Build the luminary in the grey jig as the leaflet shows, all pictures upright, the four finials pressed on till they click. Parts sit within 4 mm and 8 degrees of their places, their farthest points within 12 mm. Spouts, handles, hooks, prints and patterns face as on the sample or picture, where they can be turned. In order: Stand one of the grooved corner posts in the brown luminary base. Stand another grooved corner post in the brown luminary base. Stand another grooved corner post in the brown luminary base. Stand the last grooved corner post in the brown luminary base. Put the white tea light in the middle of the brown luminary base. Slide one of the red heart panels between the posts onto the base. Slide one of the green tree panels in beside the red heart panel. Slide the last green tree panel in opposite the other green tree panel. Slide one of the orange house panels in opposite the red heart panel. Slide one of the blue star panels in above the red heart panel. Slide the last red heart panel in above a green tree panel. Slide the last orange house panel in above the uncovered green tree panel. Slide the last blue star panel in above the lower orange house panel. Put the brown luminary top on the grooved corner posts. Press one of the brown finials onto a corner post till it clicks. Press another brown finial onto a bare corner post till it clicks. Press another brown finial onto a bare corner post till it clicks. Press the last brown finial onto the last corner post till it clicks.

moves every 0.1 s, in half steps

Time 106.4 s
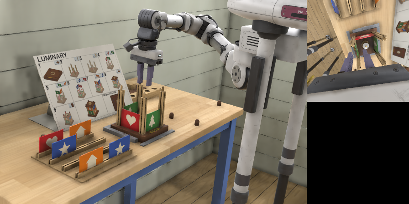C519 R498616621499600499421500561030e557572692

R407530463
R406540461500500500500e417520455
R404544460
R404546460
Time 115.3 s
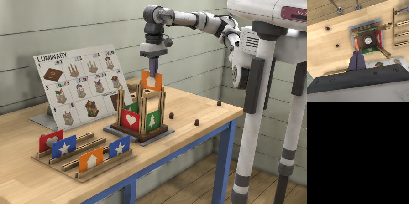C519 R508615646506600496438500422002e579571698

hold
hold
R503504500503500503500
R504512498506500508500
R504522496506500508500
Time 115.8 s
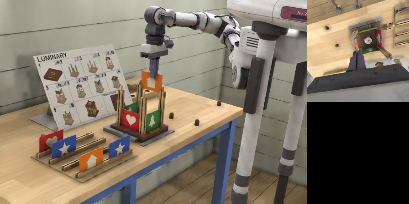C519 R509616646503600498438500422002e580571698

R503534497505500507500
R501562499
R500588500501498501500
R500602500500498500500
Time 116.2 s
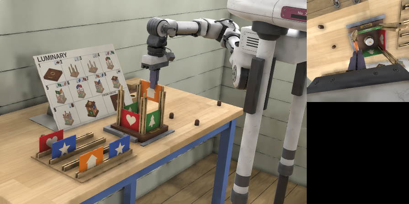C519 R509628645500600500438500421002e581576699

R500600500500498500500
R500580500
R500556500
R500534500
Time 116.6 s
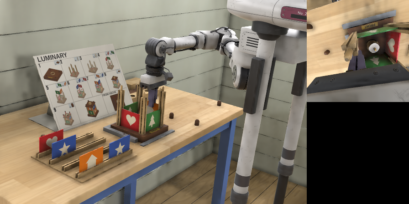C519 R509646645500600500439500421002e580585701

R501522501
hold
hold
R500502500500500500516
R500500500
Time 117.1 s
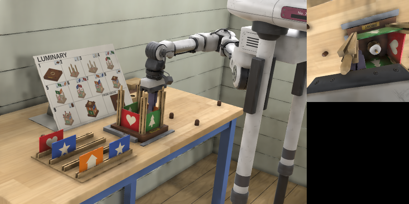C519 R509648645500600500439500421002e580586701

hold
hold
hold
hold
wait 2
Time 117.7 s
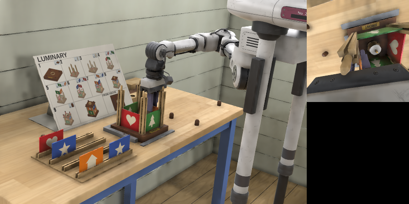C519 R509648645500600500439500421018e580586701

R500484500
R500464500500502500512
R500438500500514500500
R500420500500526500500
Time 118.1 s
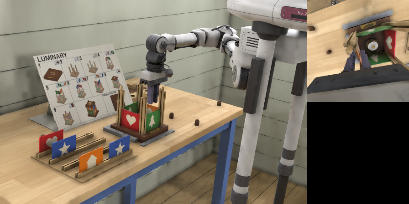C519 R509639645500600500434500425018e581582700

R497410497500534500500
R491412492499538499500
R469430478499538499500
R448454462500538500500
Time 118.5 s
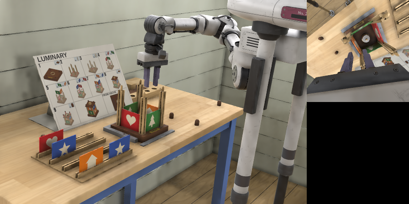C519 R505622642500600499416500445030e578571698

R433482451500538500500
R429504445500540500500
R433514437500540500500e408496468
R442518430500540500500e408514468
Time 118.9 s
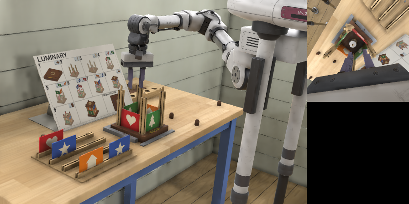C519 R491623630500600500404500472030e560566691

R456518420500540500500e417506464
R468518415499540501500e428494457
R481518410499540501500
R489518407499540501500e434506457
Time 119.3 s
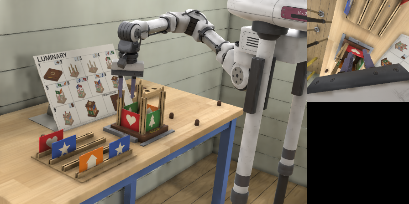C519 R484627612500600500400500501030e544566683

R493518408500540500500e431520457
R493518408500540500500e436510451
R493516408500540500500e441496442
R495516407499540501500e445492438
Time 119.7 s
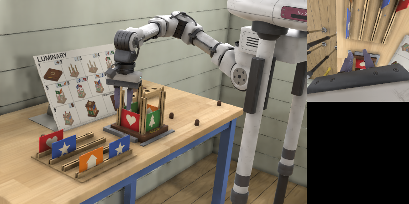C519 R483630592500600500404501530030e530567672

R495518407499540501500
R493522411500540500500
R494538422500538500500
R496554438499536501500
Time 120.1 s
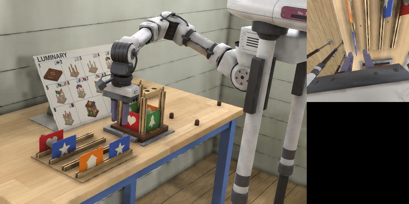C519 R482637575500600500417500555030e519567658

R498554463499522501500
R499540486500508500500
R500522497
hold
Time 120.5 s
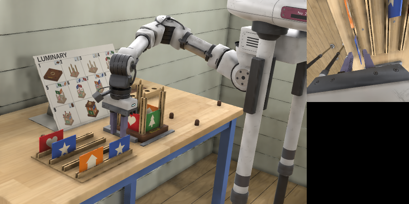C519 R482644571500600500421500561030e516570654

hold
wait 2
R500508500
R500518500
R500532500
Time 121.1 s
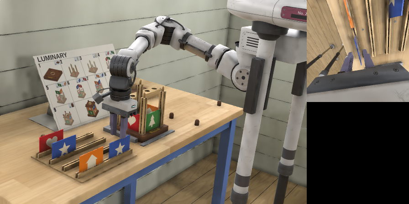C519 R482646572500600500420500561030e515571654

R500538500
R500532500
R500524500
hold
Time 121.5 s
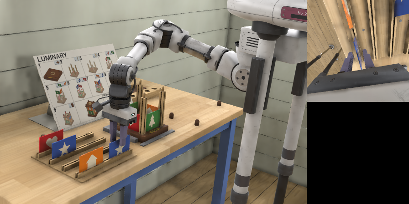C519 R482653572500600500420500561030e514574654

R500504500
hold
R500500500500500500470
hold
hold
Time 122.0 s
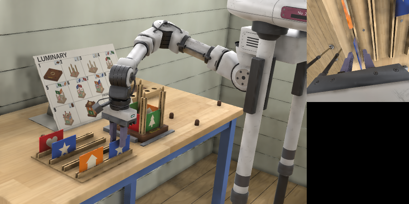C519 R482653572500600500420500561024e514574654

hold
hold
hold
hold
hold
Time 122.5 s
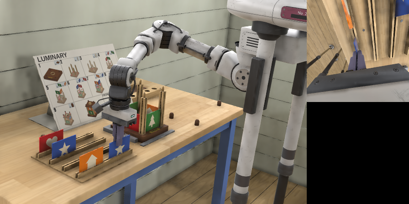C519 R482653572500600500420500561002e514574654

R500486500
R500470500
R500450500499492501500
R501438501499484501500
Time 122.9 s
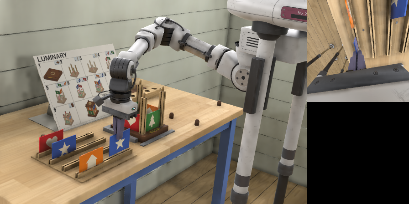C519 R482646571499600499418500558002e515571654

R503434505500474500500
R505436512499466499500
R507446528499462499500
R510456543499462499500
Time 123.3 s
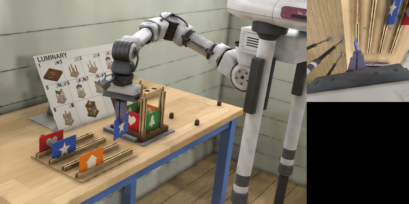C519 R482634574500600498408500539002e519567658

R512464553499462499500
R513466554499462499500
R513466554499464499500
R512466553499464499500
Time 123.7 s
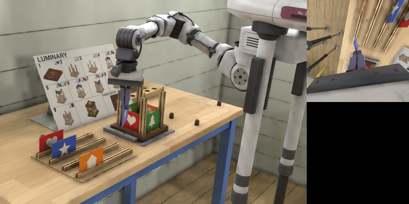C519 R485625587501600497400501510002e526567668

R513466554500462500500
R513466554500462500500
R513466554499462499500
R513466554499462499500
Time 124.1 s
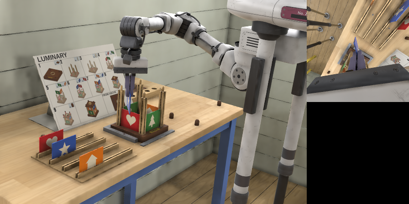C519 R488618599502600496402501482002e534568676

R513466554499462499500
R513466554499462499500
R513466554497464500500
R512466553497464500500
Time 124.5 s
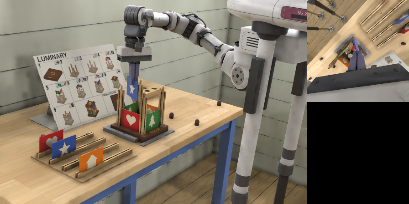C519 R491611610503600495410501456002e542570683

R513466554500462500500e534500522
R513466554500462500500e542480519
R513466554499462499500e542482519
R513472554499462499500e541486518
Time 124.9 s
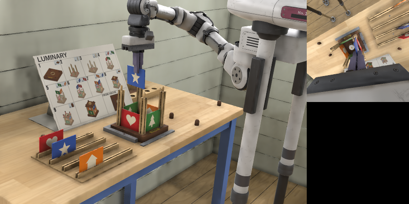C519 R493604620505600495424500435002e550569687

R511494550499466499500e542486516
R510514543500470500500e535502518
R507528528500482500500
R502530513
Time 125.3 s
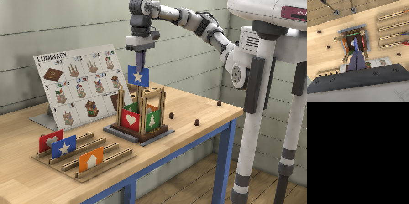C519 R496607629506600495439500421002e557569691

R500520503
R500508500500500500500
hold
hold
R494500492
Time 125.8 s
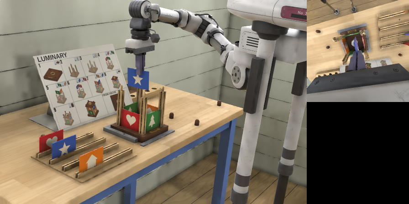C519 R496609630506600495439500421002e557571692

R488500481501502499500
R482502476501504499500
R480504474499504499500
R486504480
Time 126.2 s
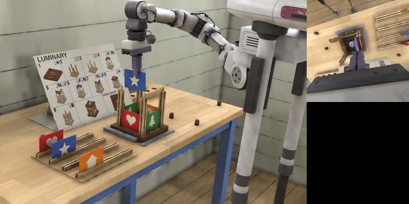C519 R492609625507600495437501422002e552570689

R492504488
R498506493
R500508497
R500508500
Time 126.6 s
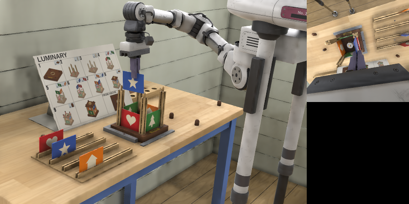C519 R491610623507600495437500422002e550570688

R500510500
R500510500
R500510500
hold
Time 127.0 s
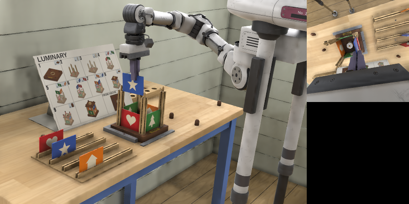C519 R491612623507600495437500422002e550571689

hold
hold
R499500501503500500500
R497502503
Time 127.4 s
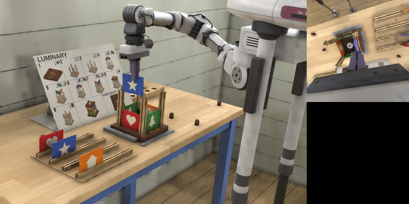C519 R491613623507600496437501422002e550571688

R497504503
R499508501
R500510500
R500510500
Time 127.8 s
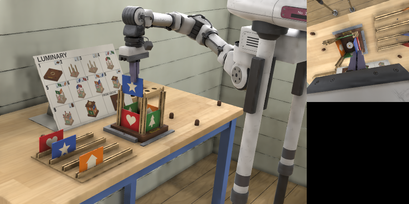C519 R491614624507600496437501422002e550572688

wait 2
R500500500
hold
R500500500501500501500
R503504500503500505500
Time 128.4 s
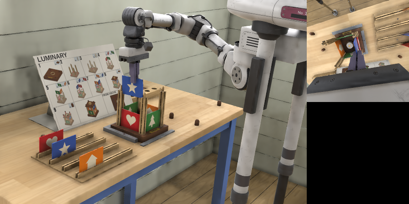C519 R491615624507600496437501422002e550572689

R505510497506500508500
R505516497506500511500
R504524498505500510500
R503542500502498504500
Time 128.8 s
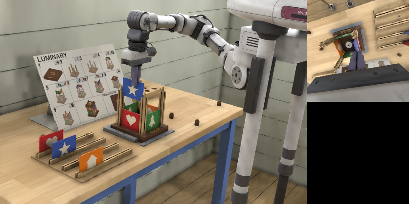C519 R492618623500600500437500422002e552572689

R500558500500496500500
R500554500
R500540500500498500500
R501526501
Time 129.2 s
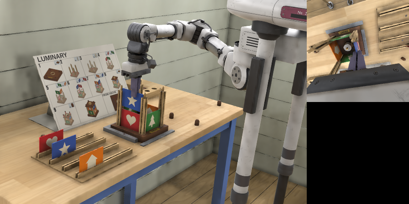C519 R492629623500600500439500421002e551577691

R501518501
hold
R500504500
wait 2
R500502500501500501516
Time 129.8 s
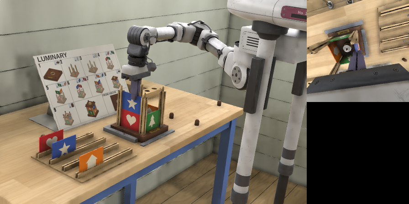C519 R492631623500600500439500421002e551578691

R500500500
hold
hold
hold
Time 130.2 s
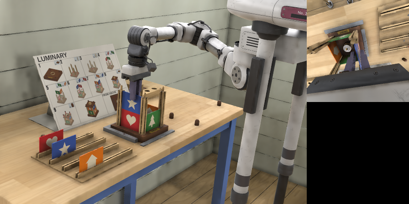C519 R492631623499600501439500421018e552578691

hold
hold
hold
R500486500
R500470500500502500512
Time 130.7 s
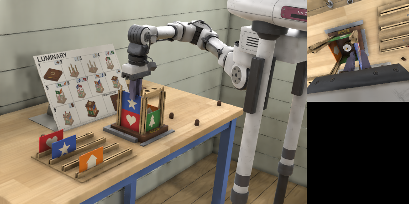C519 R492629623499600501439500421018e552577691

R500448500500510500500
R497436497500522500500
R488446489499528499500
R475468480499528499500
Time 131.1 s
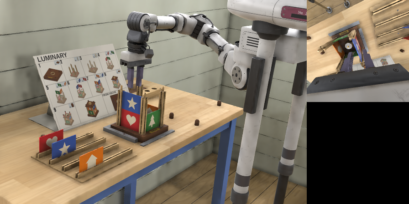C519 R490618622500600500427500431030e551571689

R459496468500530500500
R447516461500534500500
R441524458500538500500
R441526458500538500500
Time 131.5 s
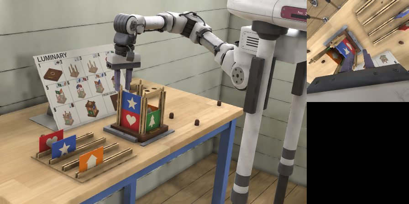C519 R479620614500600501412501452030e541568682

R442526457500538500500
R442524457499536501500
R442524457499536501500
R444524458499538501500
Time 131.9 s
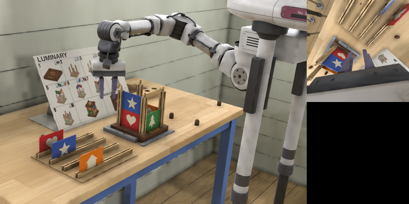C519 R467626605500600500403500478030e530569672

R444526458499538501500
R441524458500536503500
R441524458501536501500
R442524457500538500500
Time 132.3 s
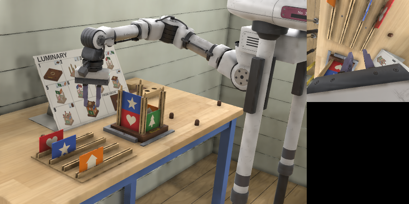C519 R455631596500600501400500505030e520571661

R442526457499538501500
R444526458499536501500
R444524458499536501500
R442524457499538501500
